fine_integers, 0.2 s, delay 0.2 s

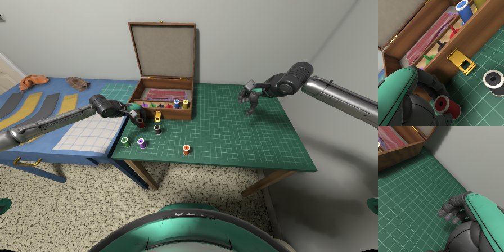R 504 -239 174, 1 0 -100, 99 14 1, 60, tips 15 9 124, 21 84 125, 4 85 126, -13 85 122, -28 87 110. L 520 247 58, 0 0 -100, -96 30 0, 22, tips 14 -28 124, 24 -64 126, 6 -64 125, -10 -42 57, -22 -42 51. Base. Head 0 48. Camera 109 0 547, 61 0 -79, 0 -100 0
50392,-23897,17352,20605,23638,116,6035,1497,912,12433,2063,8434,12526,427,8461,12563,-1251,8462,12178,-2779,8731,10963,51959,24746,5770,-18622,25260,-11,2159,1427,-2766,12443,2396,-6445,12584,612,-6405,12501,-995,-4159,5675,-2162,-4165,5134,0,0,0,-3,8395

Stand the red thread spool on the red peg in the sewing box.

50392,-23910,17354,20603,23635,123,6013,1501,908,12434,2059,8452,12526,430,8479,12566,-1247,8477,12176,-2777,8727,10965,52714,23740,10942,-18870,25050,-19,626,1697,-4712,11844,2197,-5292,12233,543,-5607,12185,-1049,-4201,5651,-2126,-4163,5125,-1,-2,0,-8,8394
